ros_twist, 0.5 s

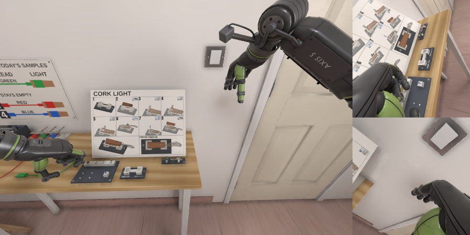R 549 -203 1109, 0 0 -100, 100 0 0, 96, tips 15 -12 123, 21 106 124, 4 106 125, -13 107 122, -28 104 102. L 389 323 919, 5 -1 -100, -65 76 -4, 20, tips 17 -22 106, 17 -72 108, 6 -44 74, -10 -40 66, -22 -39 60. Base. Camera 111 0 1276, 86 -2 -52, -2 -100 0

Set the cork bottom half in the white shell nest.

right_twist: {linear: {x: -0.001, y: 0.000, z: 0.001}, angular: {x: 0.00, y: 0.00, z: 0.00}}
right_gripper: {position: 0.096}
right_thumb: {thumb_x: 0.000, thumb_y: 0.000, thumb_z: 0.000}
right_index: {index_x: 0.000, index_y: 0.000, index_z: 0.000}
right_middle: {middle_x: 0.000, middle_y: 0.000, middle_z: 0.000}
right_ring: {ring_x: 0.000, ring_y: 0.000, ring_z: 0.000}
right_little: {little_x: 0.000, little_y: 0.000, little_z: 0.000}
left_twist: {linear: {x: -0.118, y: 0.194, z: -0.067}, angular: {x: -0.02, y: 0.02, z: 2.15}}
left_gripper: {position: 0.021}
left_thumb: {thumb_x: 0.000, thumb_y: 0.000, thumb_z: 0.000}
left_index: {index_x: 0.000, index_y: 0.000, index_z: 0.000}
left_middle: {middle_x: 0.000, middle_y: 0.000, middle_z: 0.000}
left_ring: {ring_x: 0.000, ring_y: 0.000, ring_z: 0.000}
left_little: {little_x: 0.000, little_y: 0.000, little_z: 0.000}
cmd_vel: {linear: {x: 0.000, y: 0.000}, angular: {z: 0.000}}
